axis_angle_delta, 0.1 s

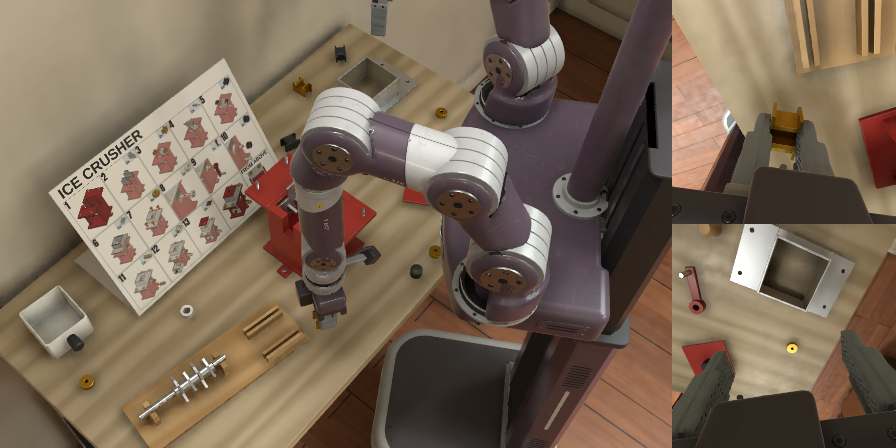R 323 -433 272, 0 0 -100, 0 -100 0, 94. L 327 166 102, 0 1 -100, 47 -88 -1, 24. Base. Camera 186 820 1364, 10 -55 -83, -98 -18 0

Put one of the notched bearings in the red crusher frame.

right position: 0.0 0.0 0.0; rotation: 0.02 -1.00 0.00 0.1
left position: 1.6 -1.8 2.9; rotation: -0.08 0.07 -0.99 7.0; gripper: 0.0
base: 0.0 0.0 0.0
